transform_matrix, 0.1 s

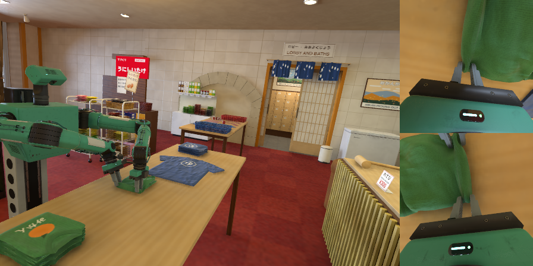R 520 120 23, 40 3 -91, 6 -100 -1, 19. L 657 130 21, 0 1 -100, -6 100 1, 20. Base. Camera 1372 -767 593, -39 90 -20, 91 41 10
right matrix: 0.913 0.064 0.402 0.520 0.056 -0.998 0.032 0.120 0.404 -0.007 -0.915 0.023; gripper: 0.019
left matrix: -0.998 -0.060 -0.002 0.657 -0.060 0.998 0.006 0.130 0.001 0.006 -1.000 0.021; gripper: 0.020
base: 0.000 0.000 0.000

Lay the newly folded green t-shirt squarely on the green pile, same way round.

right matrix: 0.914 0.064 0.401 0.520 0.056 -0.998 0.031 0.123 0.403 -0.006 -0.915 0.022; gripper: 0.014
left matrix: -0.998 -0.060 -0.004 0.656 -0.060 0.998 0.000 0.132 0.004 0.000 -1.000 0.019; gripper: 0.014
